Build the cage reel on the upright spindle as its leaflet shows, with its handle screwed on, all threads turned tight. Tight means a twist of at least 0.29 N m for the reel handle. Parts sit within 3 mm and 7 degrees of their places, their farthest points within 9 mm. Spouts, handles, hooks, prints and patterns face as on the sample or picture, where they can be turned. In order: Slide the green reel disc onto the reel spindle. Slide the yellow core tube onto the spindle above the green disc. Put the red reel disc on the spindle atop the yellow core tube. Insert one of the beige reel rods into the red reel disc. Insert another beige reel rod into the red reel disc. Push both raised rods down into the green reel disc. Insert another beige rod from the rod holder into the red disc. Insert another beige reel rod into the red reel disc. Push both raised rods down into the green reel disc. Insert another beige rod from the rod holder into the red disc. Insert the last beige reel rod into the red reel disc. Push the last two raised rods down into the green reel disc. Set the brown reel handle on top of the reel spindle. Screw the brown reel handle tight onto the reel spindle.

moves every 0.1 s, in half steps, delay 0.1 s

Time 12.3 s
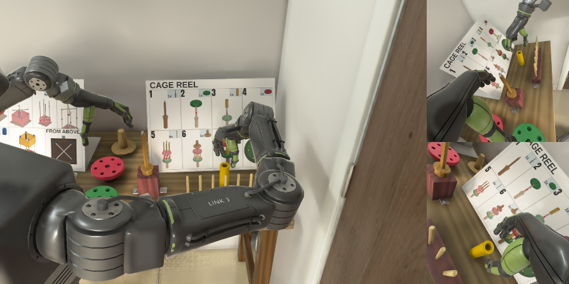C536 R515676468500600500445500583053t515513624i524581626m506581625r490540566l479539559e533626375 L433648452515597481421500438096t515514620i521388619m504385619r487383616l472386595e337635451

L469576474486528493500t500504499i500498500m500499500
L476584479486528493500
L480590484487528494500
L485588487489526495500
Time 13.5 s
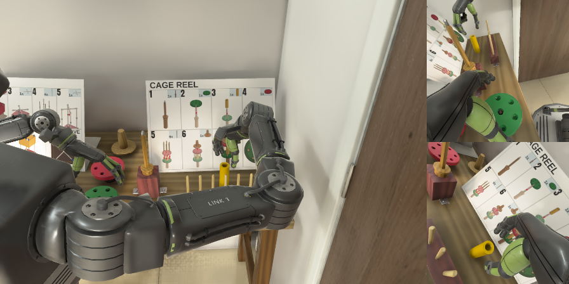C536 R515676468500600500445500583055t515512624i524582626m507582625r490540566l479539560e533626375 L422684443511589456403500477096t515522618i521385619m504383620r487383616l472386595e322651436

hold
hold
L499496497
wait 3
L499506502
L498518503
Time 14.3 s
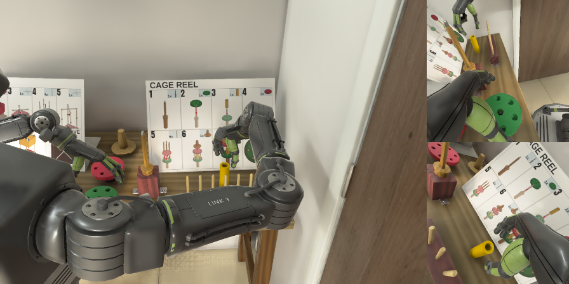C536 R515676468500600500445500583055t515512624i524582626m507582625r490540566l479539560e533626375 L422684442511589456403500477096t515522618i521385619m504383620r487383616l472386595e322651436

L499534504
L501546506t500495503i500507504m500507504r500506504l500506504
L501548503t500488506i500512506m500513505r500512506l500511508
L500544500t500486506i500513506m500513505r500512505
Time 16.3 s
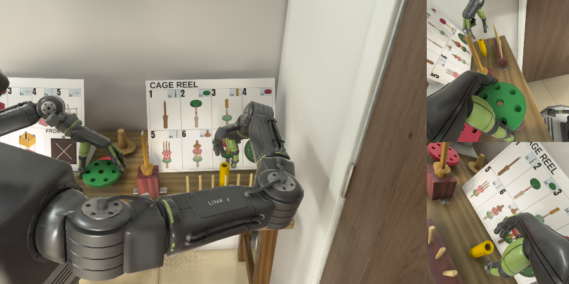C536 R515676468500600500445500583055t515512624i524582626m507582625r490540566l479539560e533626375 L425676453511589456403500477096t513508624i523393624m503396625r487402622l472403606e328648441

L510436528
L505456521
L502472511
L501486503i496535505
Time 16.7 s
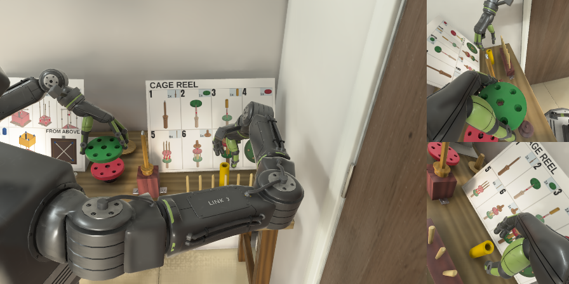C536 R515676468500600500445500583055t515512624i524582626m507582625r490540566l479539560e533626375 L427662460510589456403500478096t515508624i523393624m503396625r487402622l472403606e333642447

hold
L498498499
hold
hold
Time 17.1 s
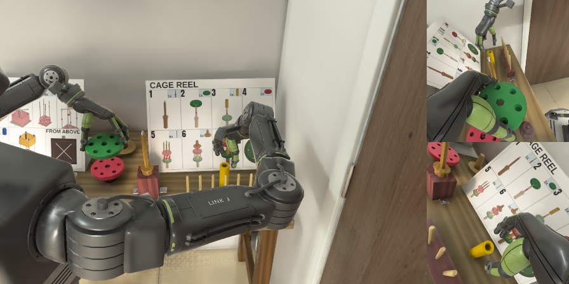C536 R515676468500600500445500583055t515512624i524582626m507582625r490540566l479539560e533626375 L427660460510589456403500478096t516508624i522393624m503396625r487402622l472403606e334642447

hold
hold
L498500499
hold
Lt502451500i497536505
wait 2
L504488498498502499500
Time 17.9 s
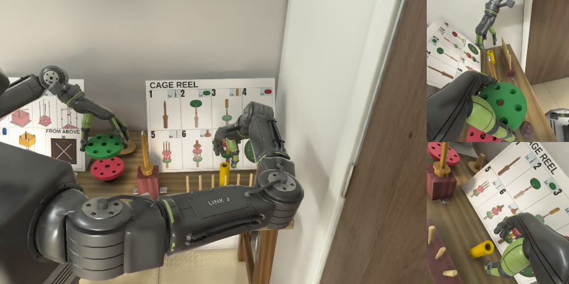C536 R515676468500600500445500583055t515512624i524582626m507582625r490540566l479539560e533626375 L427661460510589456403500478096t516508624i521393624m503396625r487402622l472403606e334642447

L510474500
L521456502498502499500
L530444501496502499500
L539442503494502498500
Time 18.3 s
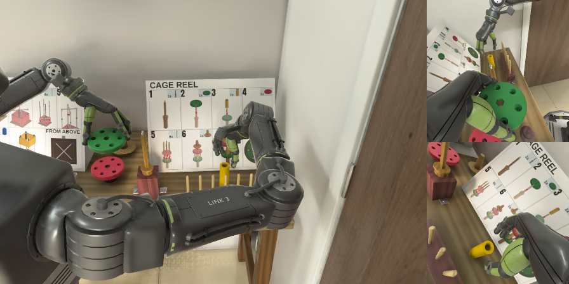C536 R515676468500600500445500583055t515512624i524582626m507582625r490540566l479539560e533626375 L431654461510588454402501479096t516508624i521393624m503396625r487402622l472403606e337640449

L545448504t501451500m503515500
L554464506498500499500
L560480504498500499500
L563492504t501451500i497537504r501507501
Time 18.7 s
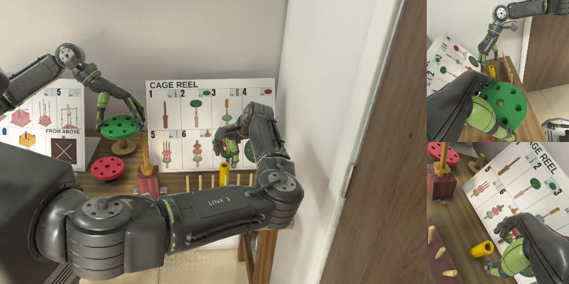C536 R515676468500600500445500583055t515512624i524582626m507582625r490540566l479539560e533626375 L442645462510587452402501480096t515508624i521393624m504396625r487402622l472403606e349635454

L560498504
L544504503
L525512502
L509516501r500504500
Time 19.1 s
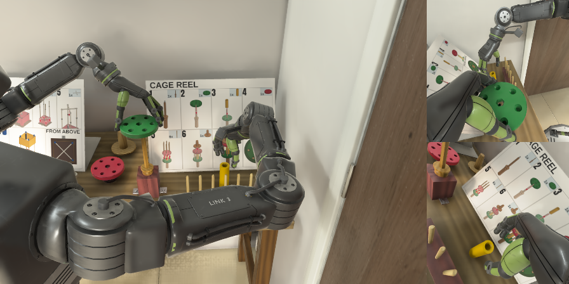C536 R515677468500600500445500583055t515512624i524582626m507582625r490540566l479539560e533626375 L454646464510587451402500480096t515509624i521394624m504396625r487404622l472403606e361634455

L501520498
L497524498
L496526499r501500500
L497536501e493514495
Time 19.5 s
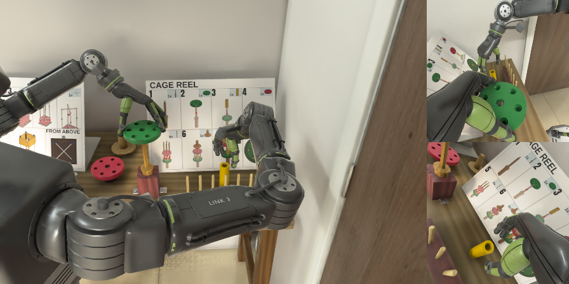C536 R515676468500600500445500583055t515512624i524582626m507582625r490540566l479539560e533626375 L454651464511587451402501480096t515509624i521394624m504396625r487405622l472403606e362636455

L498550499e495520494
L498562499t500451500r501504500e495528489
L498568499
L497572498
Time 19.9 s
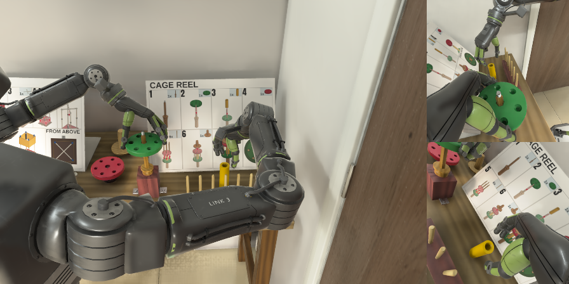C536 R515676468500600500445500583055t515512624i524582626m507582625r490540566l479539560e533626375 L455664464511587451402501480096t515509624i521394624m504396625r487404622l472403606e360641453

L498570499t501451500r501500500
L498558499
L498544499
L498526499m503514500r500503501
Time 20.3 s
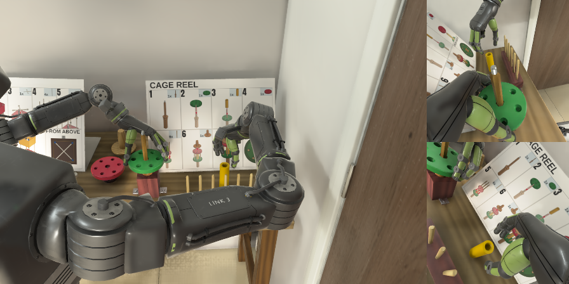C536 R515676468500600500445500583055t515512624i524582626m507582625r490540566l479539560e533626375 L454678464511587451402501480096t514509624i521394624m504396625r488403622l472403606e360648450

L498512499
Lt502451500r500505501
hold
hold
hold
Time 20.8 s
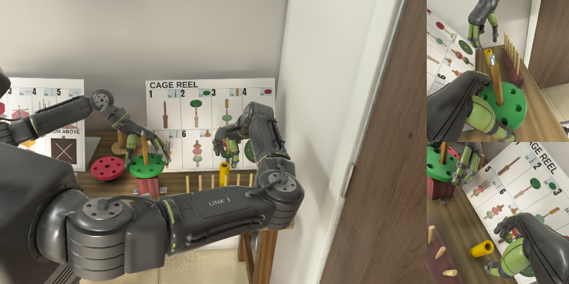C536 R515676468500600500445500583055t515512624i524582626m507582625r490540566l479539560e533626375 L455681464511587452402501480096t514509624i521394624m504396625r487404622l472403606e360650449

hold
L497496498
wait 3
R496504499
R496512499 Lt502463503i498527505m501510501r501503500
R494524501 Lt501488503i499509503m500504501r500501500l500499500
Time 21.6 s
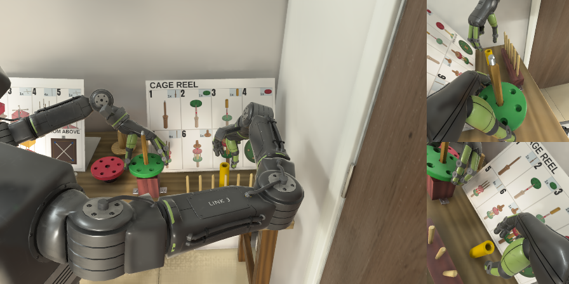C536 R515677468500600500445500583055t515512624i524582626m507582625r490540566l479539560e533626375 L454681464511587452402501480096t514509624i521394624m504396625r487404622l472403606e360650449

R494532501t500506500i500494500m500494500 Lt500501500i500499500m500499500r500499500
R494534501t500512500i500488500m500488500e494510505 Lt500502499i500496498m501497500r500497500l500497499
R496530499t500512500i500488500m500488500 L498496499t500503499i500496497m501495499r500496500l500496498
R496518499t500511500i500487500m500488500 L496490502t500510494i499494495m500489495r501487497l500487492
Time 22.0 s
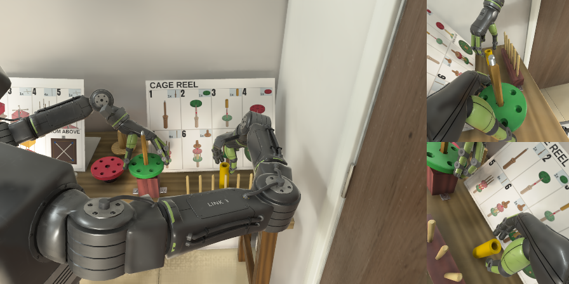C536 R514685469500600500445500583040t515519624i524574626m507574625r490540566l479539560e532629375 L455681464511587452402501480096t515512623i521392623m504394625r487402622l472401605e360650449

R498510499t500510500i500489500m500489500 L494482508t500508495i500487492m500494497r500485496l501493496
R498502499t500509500i500494500m500495500 L489470517503496499500t500508495i500490492m499493496r501486495l500491494
Rt500499500m500498500 L480460523506492502500t500503498i500497498r500491496l500495496
Rt501515495i498491497m499493497r500500498l500500499 L467464524511486502500t501502499r500495497
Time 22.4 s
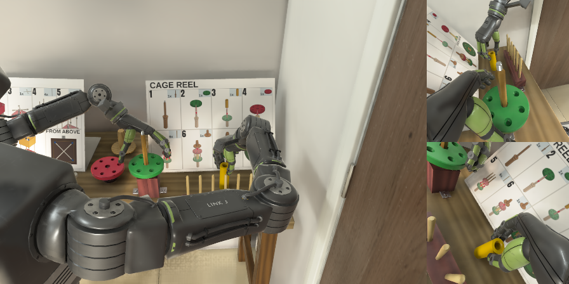C536 R514687469500600500445500583023t515527625i524565626m507565626r490540566l479539560e532630376 L453676466511588453402501478096t515522618i521381616m504385621r487386618l472391599e359648450

Rt503530488i497483494m499486493r500500497l501500497 L459476521512480503500t501500500l499496497
Rt505538483i497480492m499483491 L454488515515476506500t501500500
Rt505537483i497479492r500500497l501501497 L451498512517474507500e438486494
Rt505538482i497477491m499482491r500500497l501500497 L452504511519472508500t499500500l500499499
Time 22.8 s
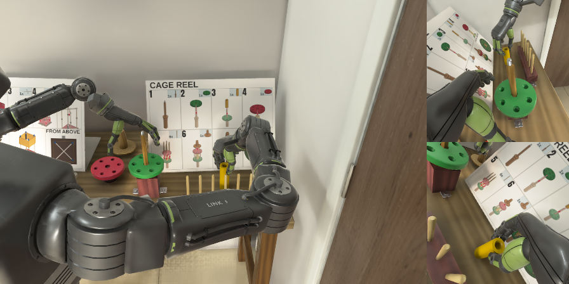C536 R514687469500600500445500583020t515529624i524564626m506563625r490540564l479539557e532630376 L444672471514592465407500463096t516522617i521384618m504383620r487383616l472387596e349645450

Rt505537483m499482492 L453506509519472508500
Rt505535485i497478492r500500497l500500498 L456510508518472510500
Rt505532486i496480492m500485493r500500497l500500498 L456514511517472511500
Rt505529489i495482494m501487495l500500498 L457518510515472513500
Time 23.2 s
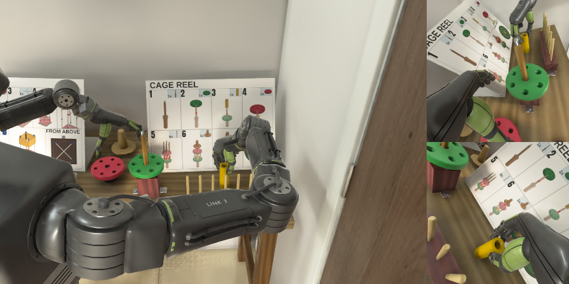C536 R514687469500600500445500583018t514529624i526564626m505562625r491540560l479539554e531630376 L434674474514597481417501444096t515522617i521384618m504383620r487383616l472386595e337643448

Rt505526490i495484494m501489495r499501498l500501498 L458522508515472513500
Rt504524492i496485495m501490496r499501498 L460522509514472512500
Rt503522493i497485495m500491496 L463522509513474513500
Rt503521493r500501499l500501499 L468520507511478512500
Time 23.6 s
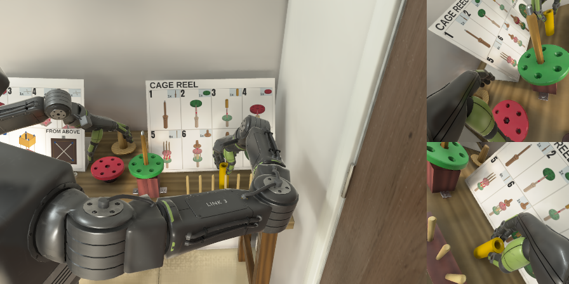C536 R514687469500600500445500583020t515529624i524564626m506562625r490541557l479540552e531630376 L425680477507600494431500427096t515522617i521384618m504383620r487383616l472386595e331643445

Rt503521493i498486495 L477514506509484508500
Ri498485495r500502499l500501499 L483508503505490506500
Rt503525491i497483494m499490496 L490504500502494504500
Rt503527490m499489495 L496502499501496503500
